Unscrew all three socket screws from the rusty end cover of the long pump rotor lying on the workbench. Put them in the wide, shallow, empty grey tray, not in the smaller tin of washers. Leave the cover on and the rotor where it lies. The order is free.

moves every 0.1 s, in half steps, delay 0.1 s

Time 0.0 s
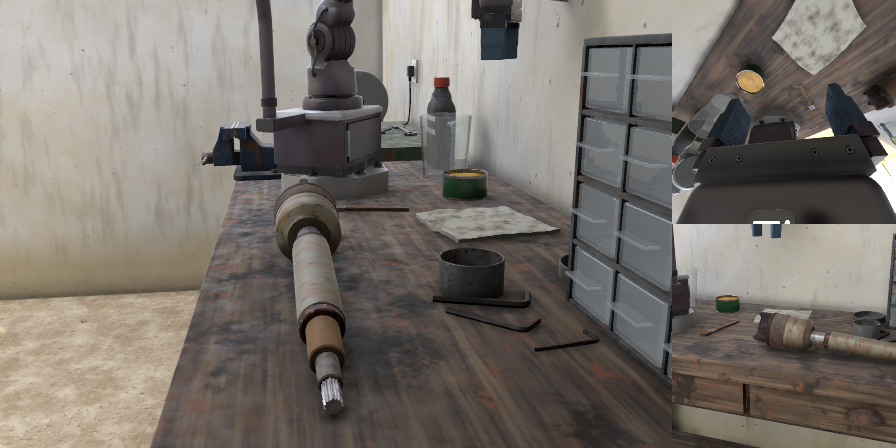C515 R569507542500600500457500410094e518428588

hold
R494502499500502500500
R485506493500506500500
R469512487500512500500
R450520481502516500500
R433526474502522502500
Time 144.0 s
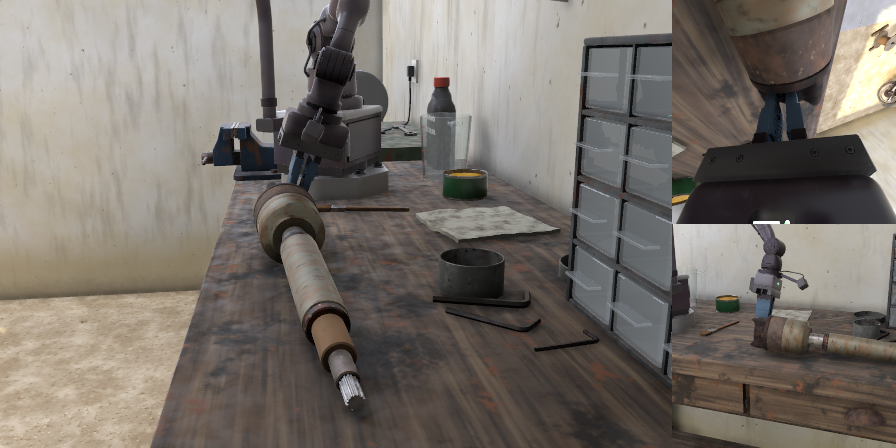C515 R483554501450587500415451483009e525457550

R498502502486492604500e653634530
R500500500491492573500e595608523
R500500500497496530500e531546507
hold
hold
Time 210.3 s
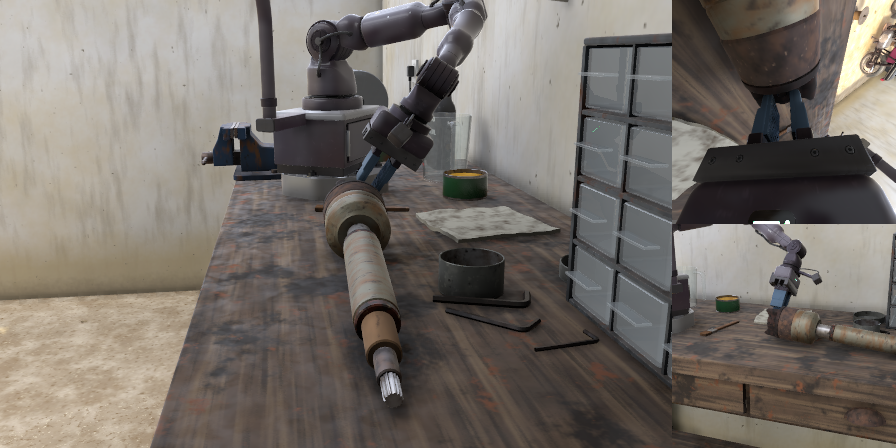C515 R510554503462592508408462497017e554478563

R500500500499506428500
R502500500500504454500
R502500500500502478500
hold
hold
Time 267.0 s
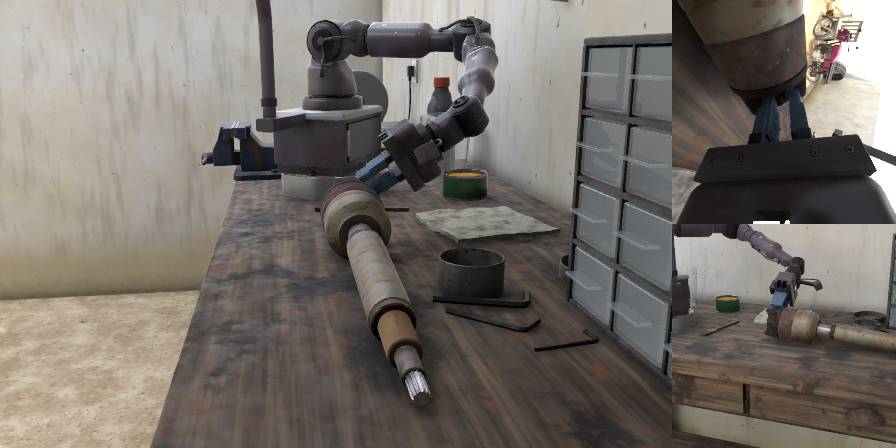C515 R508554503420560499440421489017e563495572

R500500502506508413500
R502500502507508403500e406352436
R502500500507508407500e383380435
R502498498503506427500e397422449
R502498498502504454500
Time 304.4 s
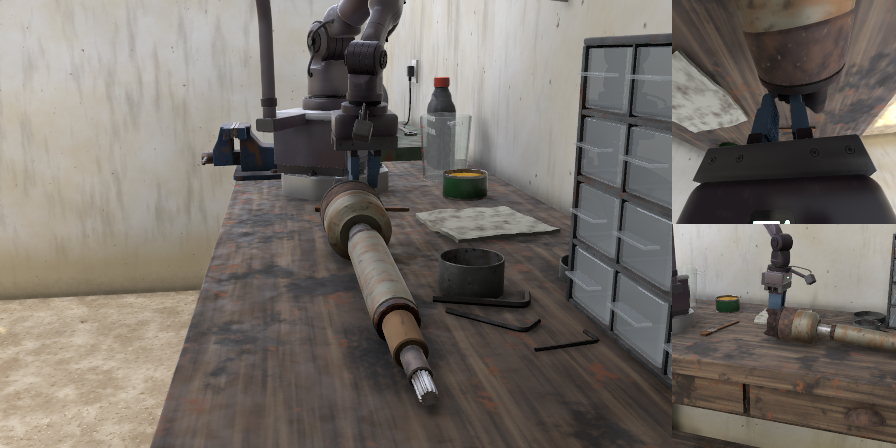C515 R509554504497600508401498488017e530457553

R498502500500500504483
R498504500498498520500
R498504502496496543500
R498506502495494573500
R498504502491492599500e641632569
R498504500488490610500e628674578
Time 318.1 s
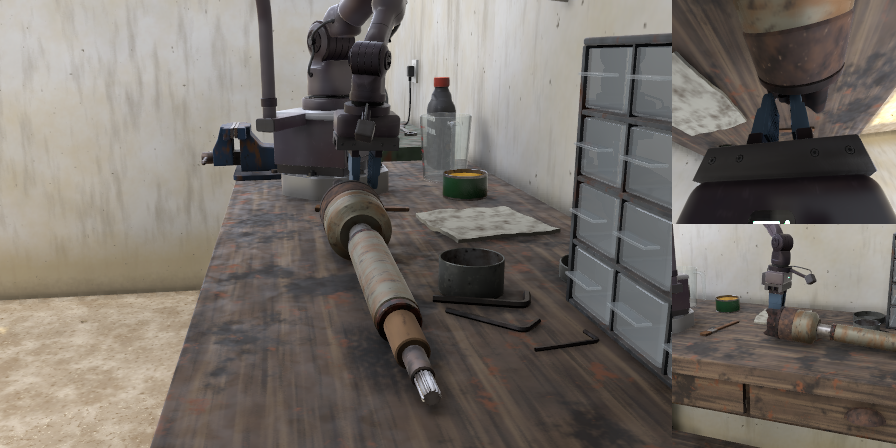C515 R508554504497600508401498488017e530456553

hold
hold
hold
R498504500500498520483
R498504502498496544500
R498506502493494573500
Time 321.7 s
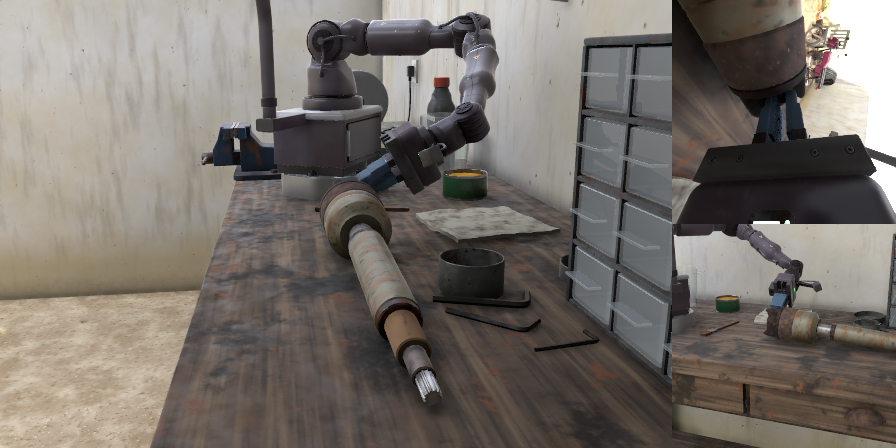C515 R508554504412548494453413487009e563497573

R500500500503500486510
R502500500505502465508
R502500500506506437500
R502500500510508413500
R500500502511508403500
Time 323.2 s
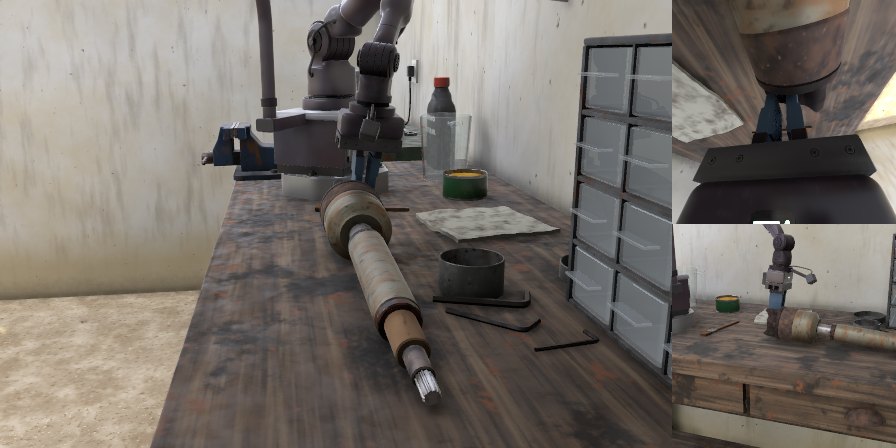C515 R508554504482598506402483487010e536459556

R498502502488490610500e634670578
R498500504488490606500
R498500504492494569500
hold
R498500504500500504500
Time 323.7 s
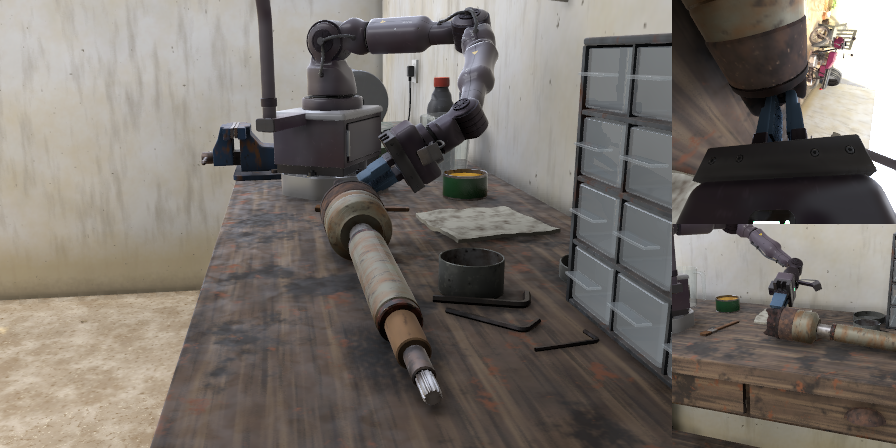C515 R508554504413549494452413487009e563496573

R498500504
R498500504500500500510
R500500502503502488508
R502500498503504470500
R502498498507506441500
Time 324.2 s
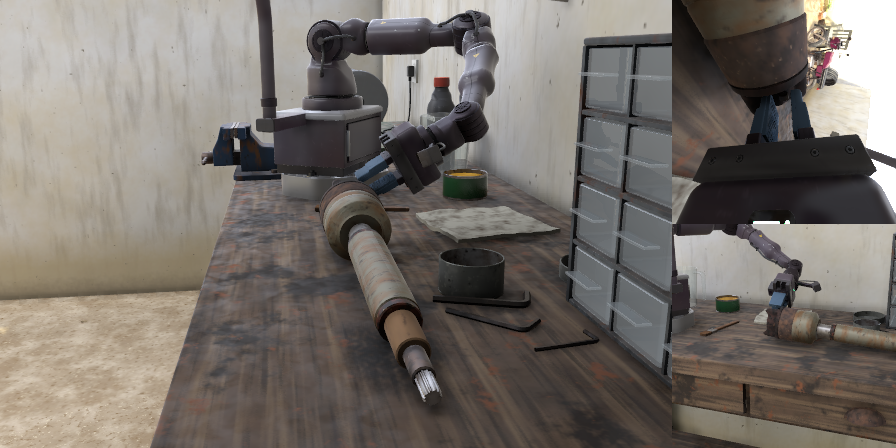C515 R508554504415552494450415486018e563495572

R502498500510508415500
R500500500511508403500
R500500500509508405500e365380434
R502498498507506427500
R502498498504504451500
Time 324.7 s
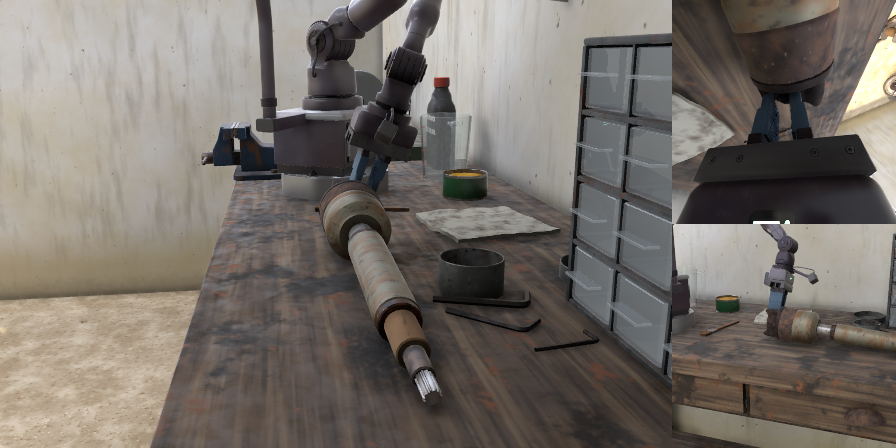C515 R508554504474596506404475487017e540461557

R500500500502502474500
hold
R500502500
hold
R500502500500500504483
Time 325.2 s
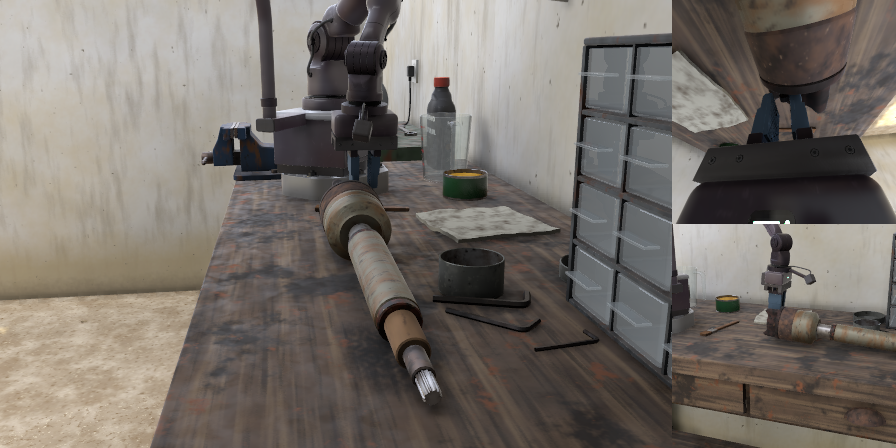C515 R508554504497600508401498488017e529456553

R498504500500498518500
R498504500498496538500
R496506502493494571500
R496504502491492599500
R496504502490490609500e636668576
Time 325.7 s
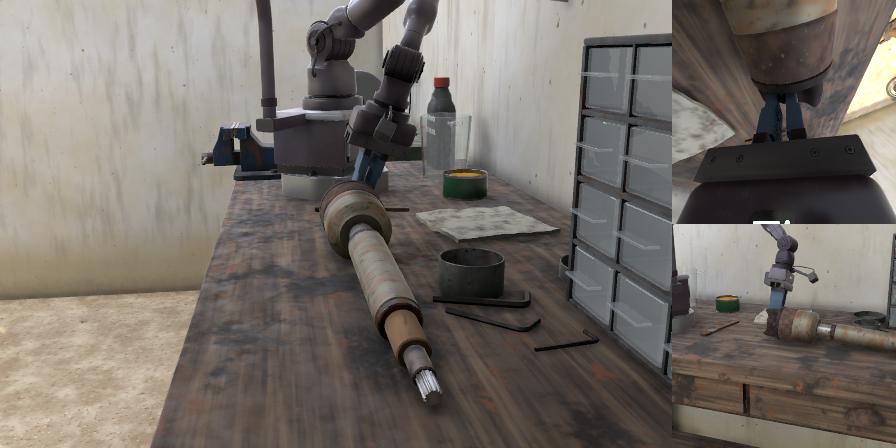C515 R508554504449586502415450486009e551470563

R496502504488490606500
R500502504491494571500
R500502504497498528500
hold
hold
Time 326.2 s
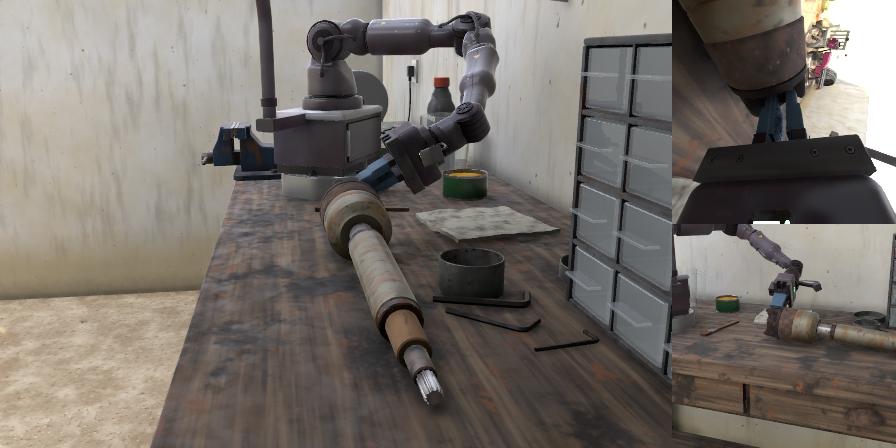C515 R508554504413548493453413487009e563497573

R498500502503502486510
R500500500505504465508
R500500500508506437500
R502500500510508413500
R502500500511508403500
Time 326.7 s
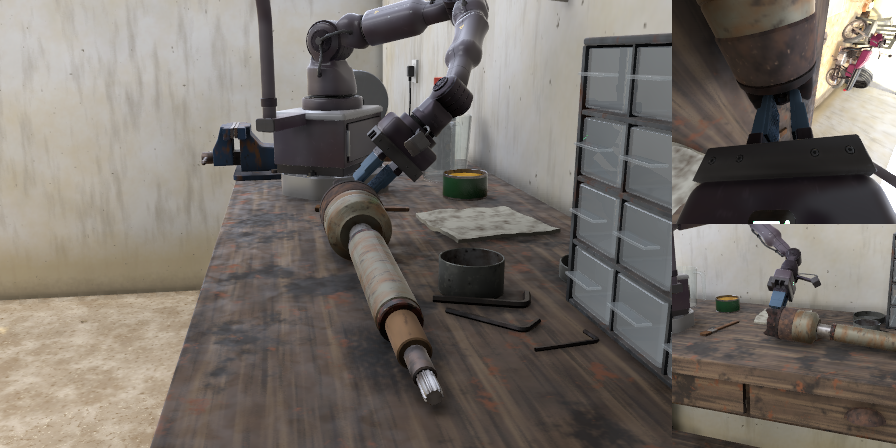C515 R508554504442582501419443486017e554474564

R502498500509508407500e367386436
R502496498505506429500
R500500498504504453500
R500502500504502478500
R500500500501500494500
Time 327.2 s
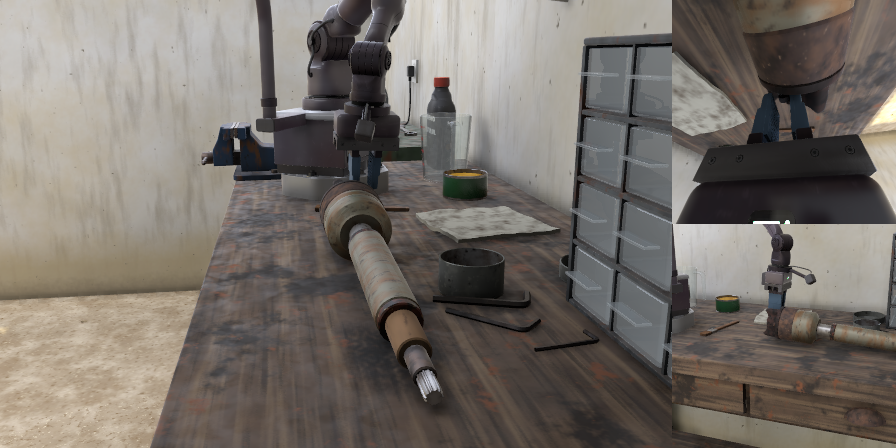C515 R508554504496600508401497488017e530456554

R500502500
hold
R498502500500500504483
R498504500498498520500
R500504502496496543500
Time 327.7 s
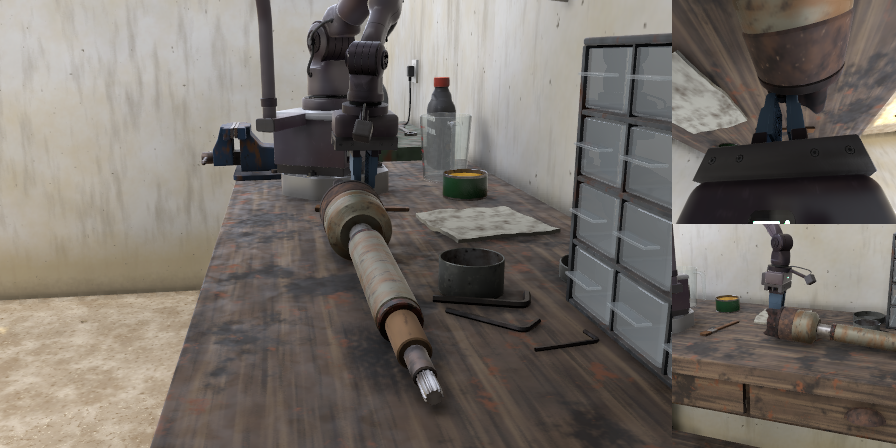C515 R508554504494600508401495488010e529456553

R498506502495494573500
R496504502491492599500
R496504502488490610500e632668576
R498502504490490603500e591680570
R500502504492494567500
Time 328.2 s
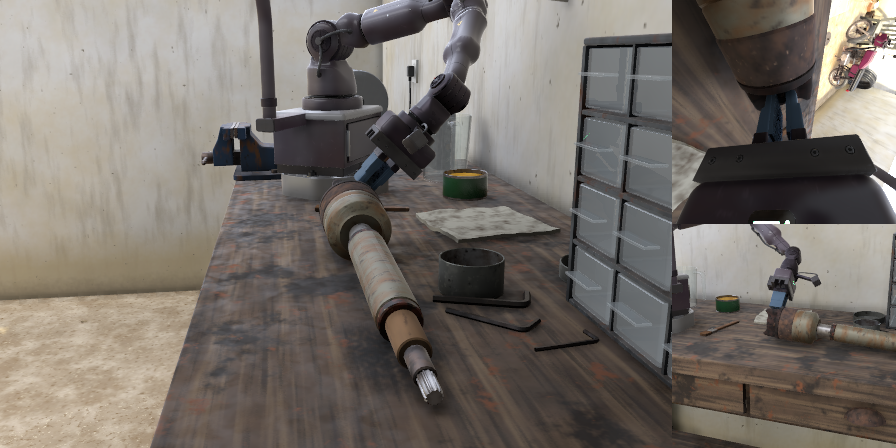C515 R508554504424564496437424486009e558481568

hold
hold
R498500502503502486510
R500500500505504467508
R500500500508506437500
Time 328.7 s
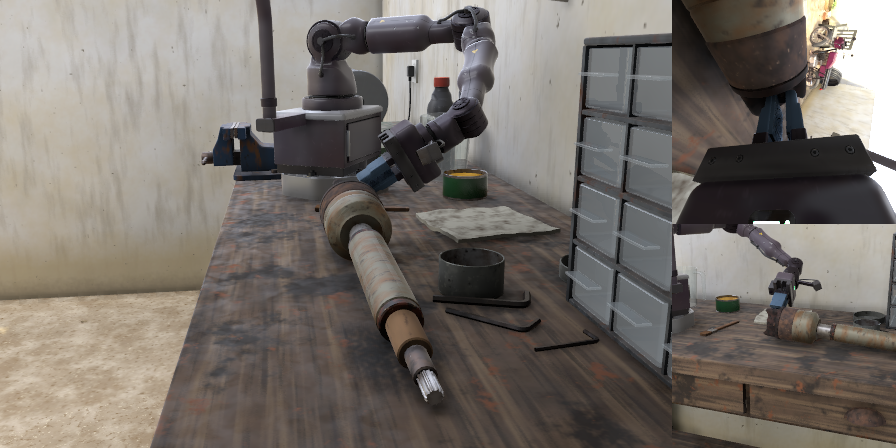C515 R508554504417555495446417486019e563494572

R502500500510508413500
R502500502511510403500
R502500500509508407500
R502498498505506429500
R500498498504504453500e427468473
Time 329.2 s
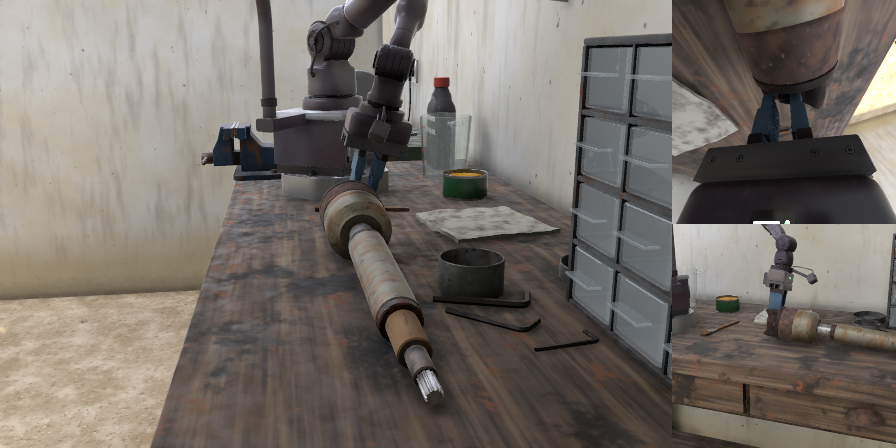C515 R508554504486599507402487488017e533457555

R500500500502502476500
hold
hold
hold
R498504500500498520483
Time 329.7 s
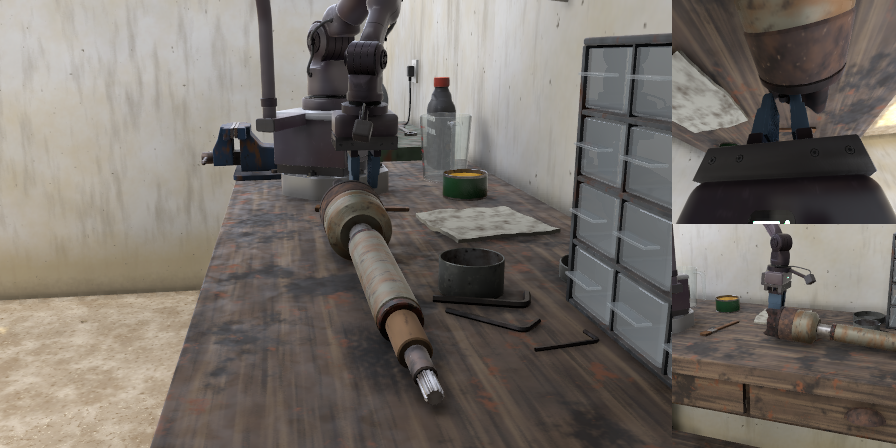C515 R509554504497600508401498488017e529456553

R498504500498496544500
R498504502493494575500
R496504500489492599500
R498504502488490610500
R498502504490490605500e591680570
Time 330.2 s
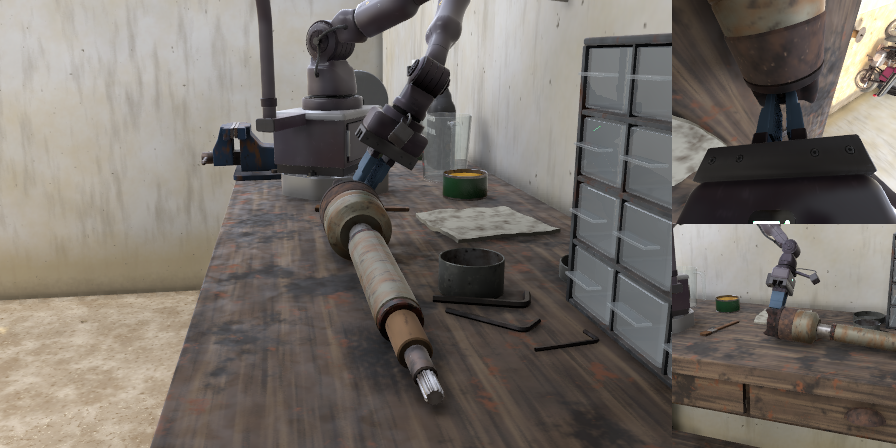C515 R508554504438579500422439486010e551471563

R498500504492494567500e542622544
hold
R498500502500500504500
hold
R498500502500500500510
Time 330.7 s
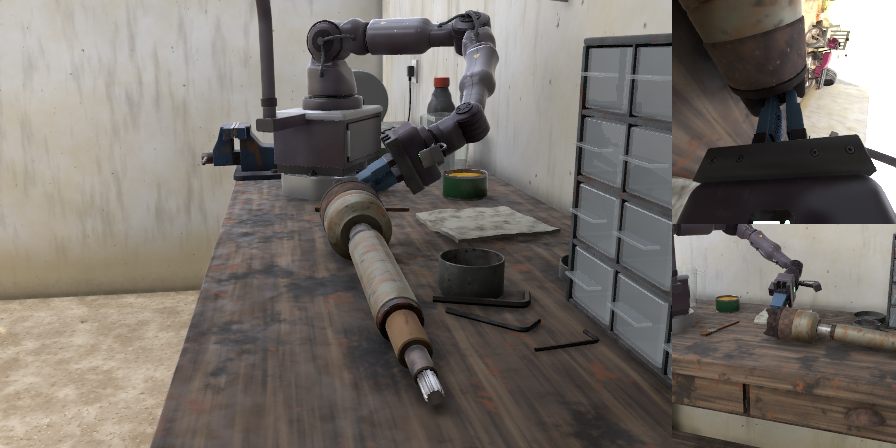C515 R508554504413548493453413487009e563496573

R500500502503502488508
R502498498503504470500
R500498498507506441500
R502500500510508415500
R502500500511508403500
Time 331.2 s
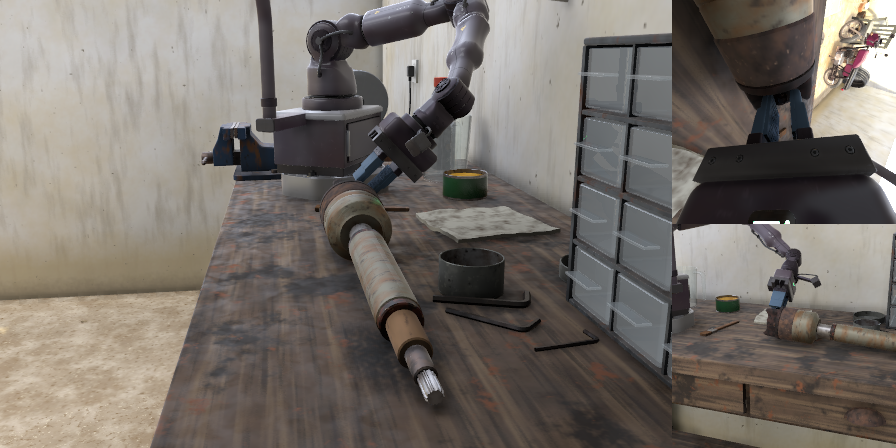C515 R508554504441580501420441486017e554475565

R500500500509508405500e365380434
R502498498507506425500
R502498498504504451500
R500500500502502476500
R500500500501500492500
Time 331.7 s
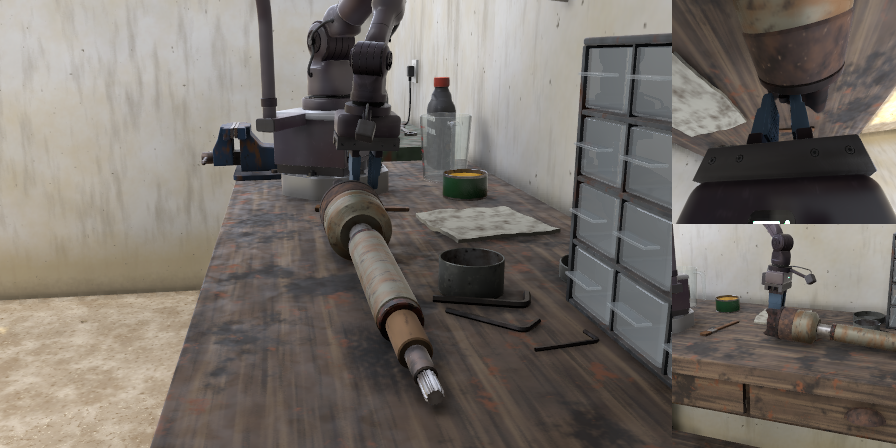C515 R508554504496600508401497488017e529456553

R500502500
hold
R498502500500500502483
R498504500500498518500
R498504500498496540500
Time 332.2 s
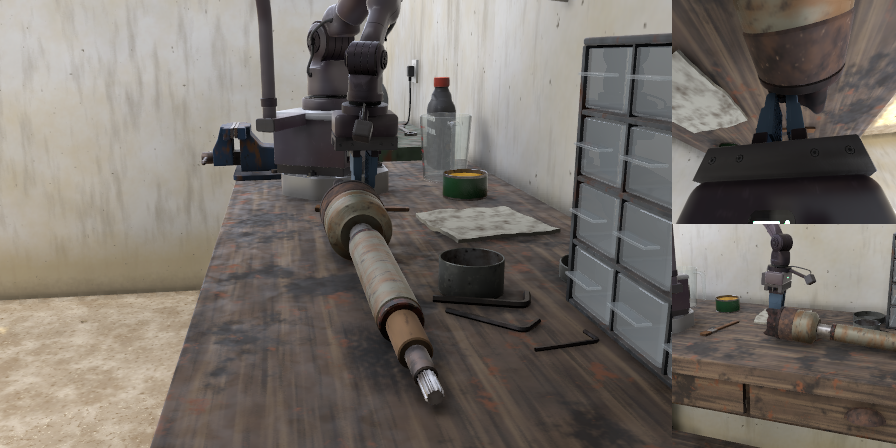C515 R508554504492599508401493487009e531456554

R496506502493494571500
R496506502489492597500
R496506502488492610500e638668576
R496504504488492608500e597686571
R498502504493494571500e546628544
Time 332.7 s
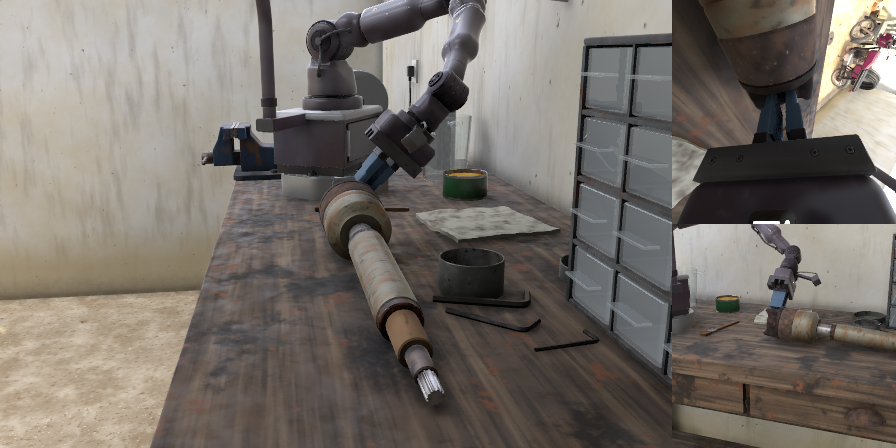C515 R508554504419558495443419486009e562490571

R498502504496498526500
hold
hold
R498502502503500488510
R498502500505498469508
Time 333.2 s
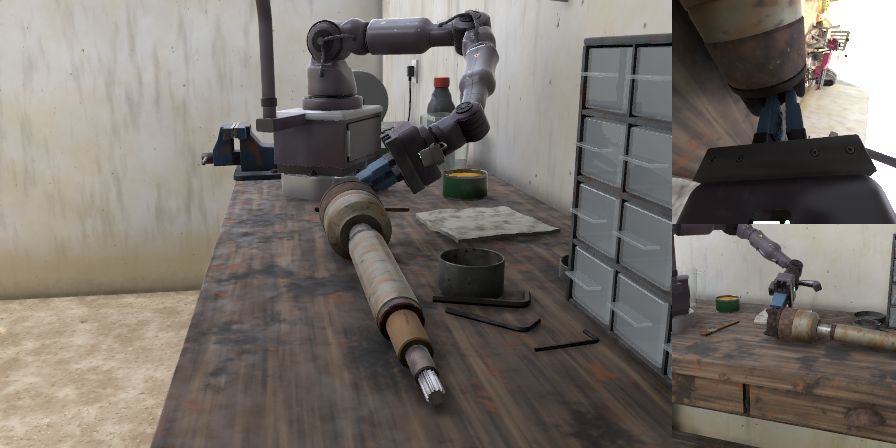C515 R508554504415552493450415486011e563494572

R498502500509502441500
R502500500512506415500
R502500500513508404500
R502498500511508407500
R502496498507506427500
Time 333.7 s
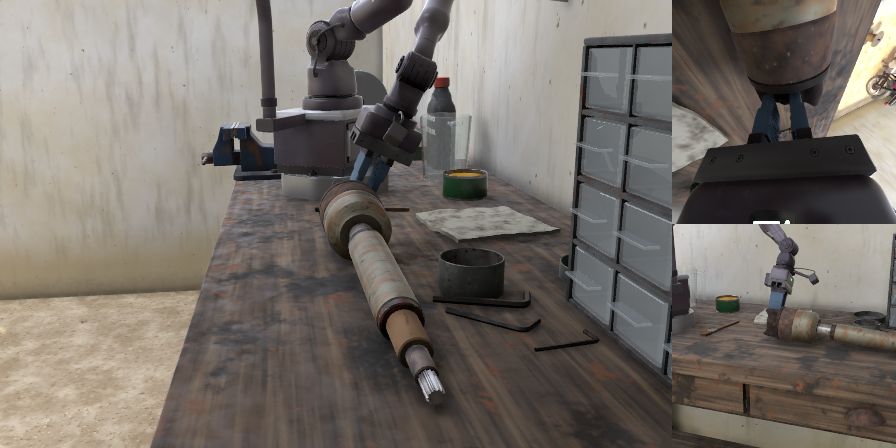C515 R508555504465594504407466483017e547466561

R500498498506504453500
R500500498504502478500
hold
R500502500
hold
R498502502500500504484
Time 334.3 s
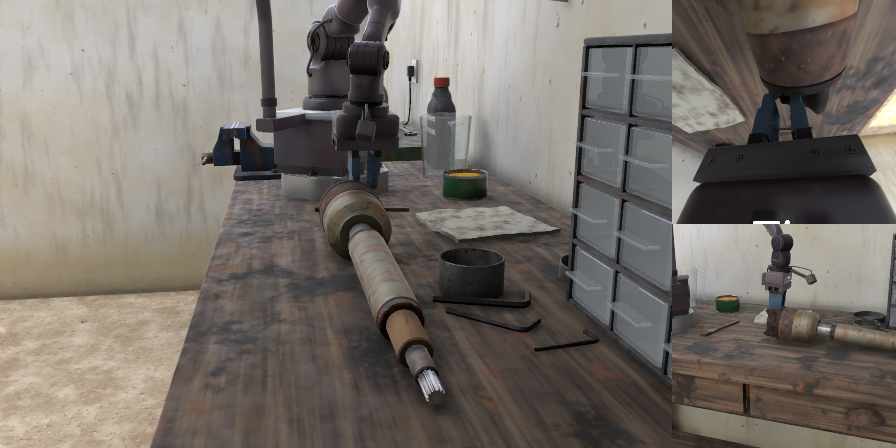C515 R508554503495600508401496485017e528455553

R498504502498498520500
R498504502496496541500e577534527
R496506502493494571500
R498504502489492595500
R500504504486490606500
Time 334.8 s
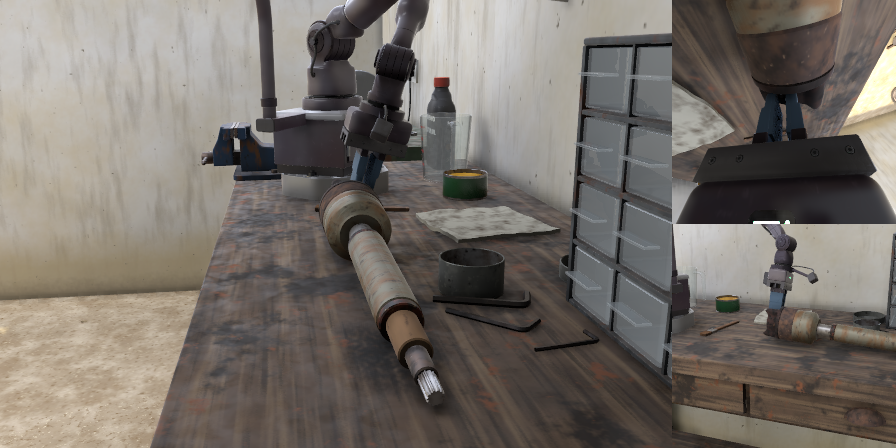C515 R508554503456590502412456483009e551471563

R498502504484490604500e591666568
R500502502489494571500e542614540
R502500500495496529500
hold
R502500500
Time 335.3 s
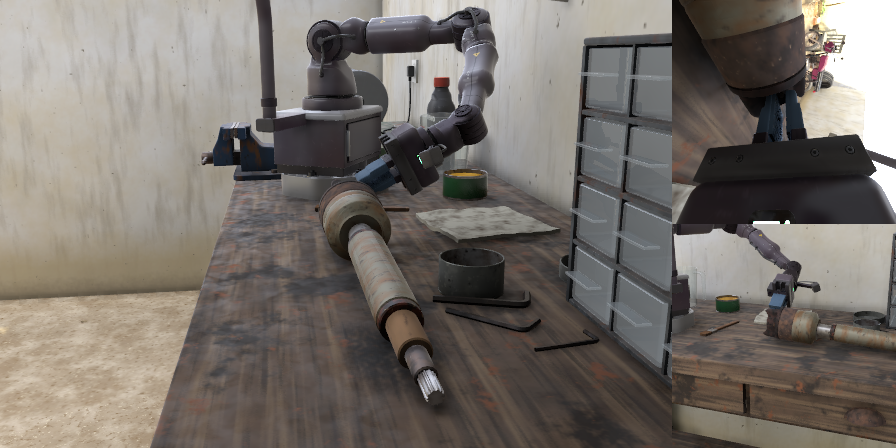C515 R508554504412546491455412486009e563495573

hold
hold
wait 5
R498500502
R499500506
hold
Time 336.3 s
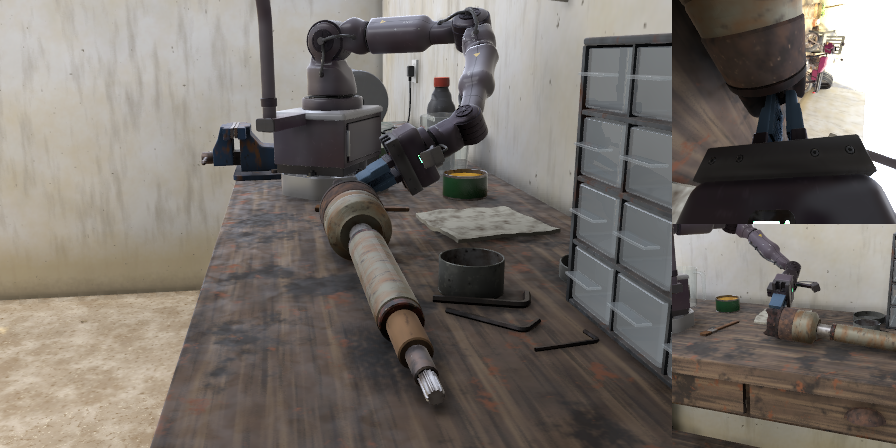C515 R508554504412546490455412486009e563495573

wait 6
R502500502
R506500501502502498500
R510502501
R514504503500502498500
R520506502500502496500
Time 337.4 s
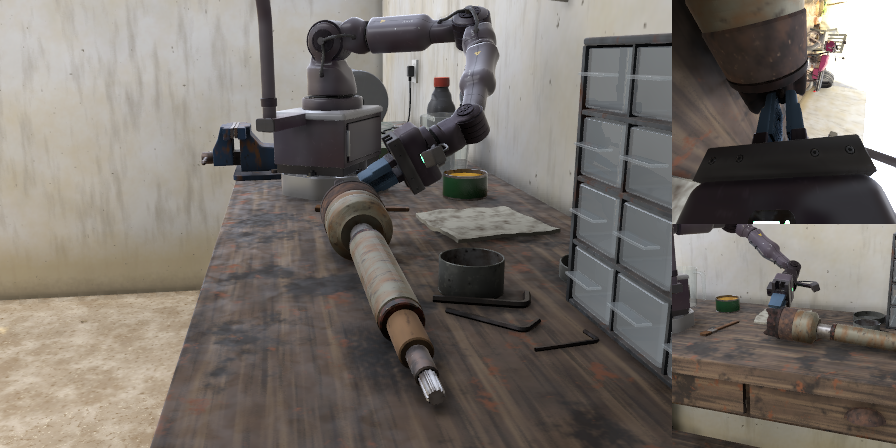C515 R509554505412547492454412486009e564494574

R522506502501502494500
R522506502502504496500
R520508502500504496500
R518508502500502496500
R516506502500502496500
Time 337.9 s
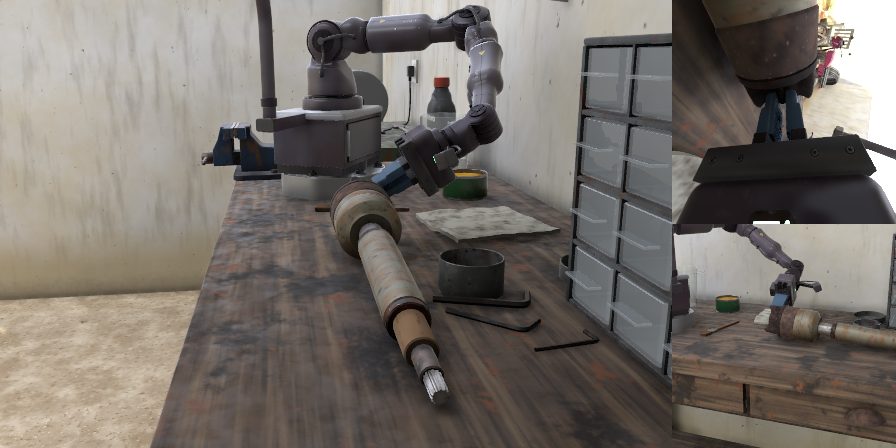C515 R515556506414551494450414487009e563494573

R512504501
R506502499
hold
R500500500
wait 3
R500500504
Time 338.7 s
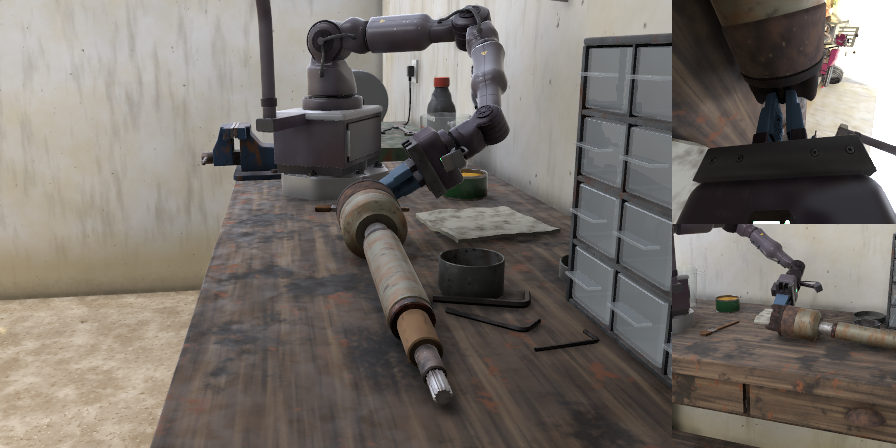C515 R517557506415552495449415487009e563494573

R499500506
R499500506
R500500502
hold
hold
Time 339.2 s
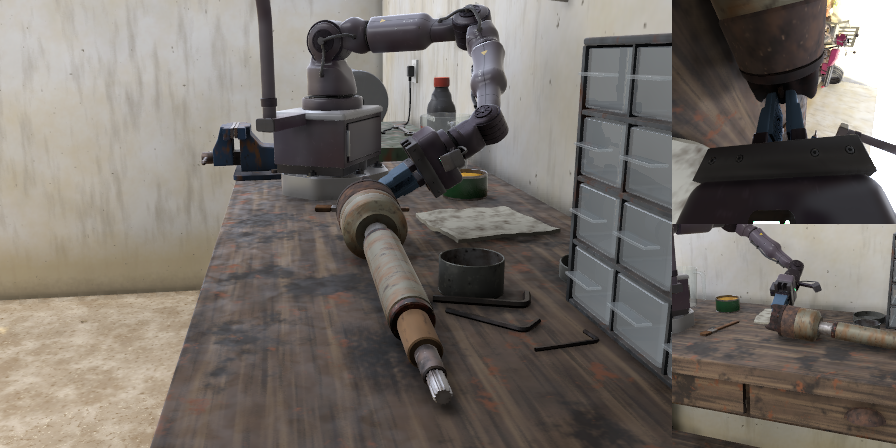C515 R517557507415552495449415487009e564493574

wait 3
R500500502
R500500504
R503498506
R505496510
R515490513
R525482512500502498500
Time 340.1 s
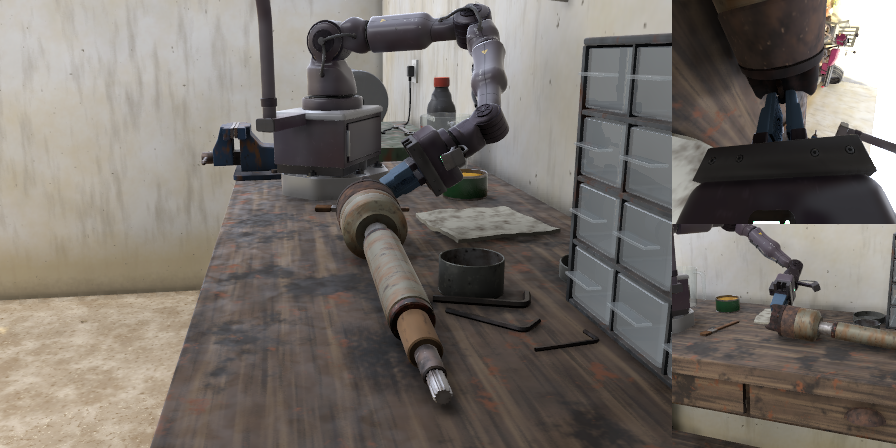C515 R518556509415552495449415487009e565492576

R537478507495510494500
R544476500491518491500
R545480490487530485500
R543486482482540480500
R538492476478548476500
